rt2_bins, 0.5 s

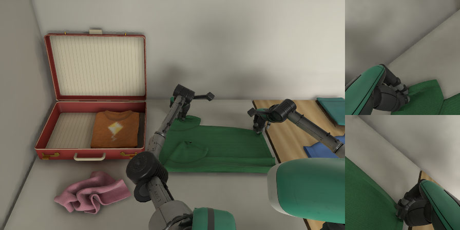R 729 10 16, 1 0 -100, 98 21 1, 0, tips 14 40 125, 21 51 126, 2 48 126, -12 47 122, -28 48 109. L 754 325 17, 1 -1 -100, -98 -20 0, 0, tips 15 -38 125, 21 -50 126, 5 -49 126, -13 -46 122, -28 -49 109. Base. Camera -128 254 769, 76 10 -65, 16 -99 4

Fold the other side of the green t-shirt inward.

0 127 128 131 128 127 127 255 128 128 128 128 128 128 128 128 128 128 128 128 128 128 128 126 128 137 128 127 128 255 128 127 127 128 129 128 128 128 128 128 128 128 128 128 128 128 128 128
